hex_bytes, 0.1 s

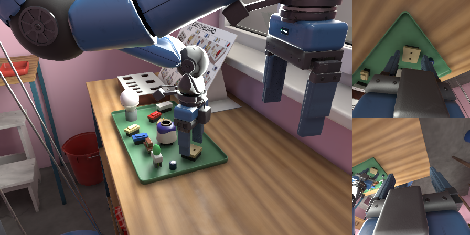R 156 178 361, 0 100 0, 17 0 -99, 94. L 33 412 633, 0 100 1, -52 1 -85, 59. Base. Camera 457, -1 46 89, 100 2 0

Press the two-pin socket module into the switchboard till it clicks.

8008008008008008000007FB7F981C8008008005F5800800800
